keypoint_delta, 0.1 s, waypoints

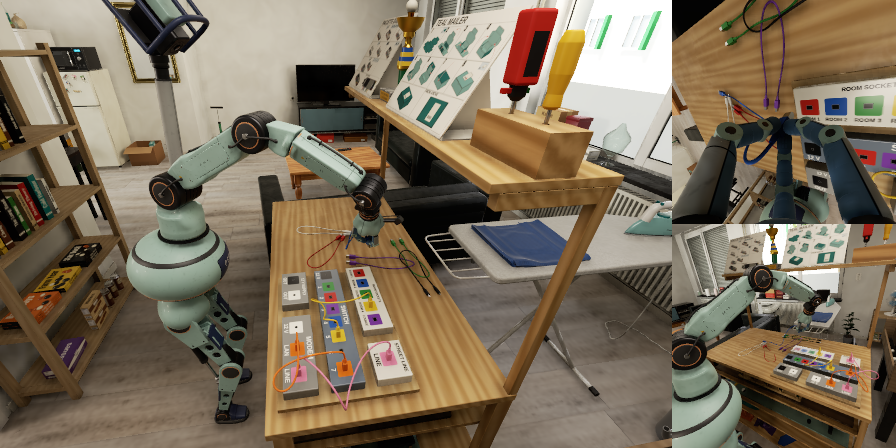R 110 567 879, 8 89 44, -54 41 -74, 6, tips 0 -13 145, 6 4 144, -10 7 145. Base. Camera 1580, 0 50 87, 100 0 0

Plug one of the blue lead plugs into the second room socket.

R503544475475519463473505477t499515492i496498497m514484488 B500500500
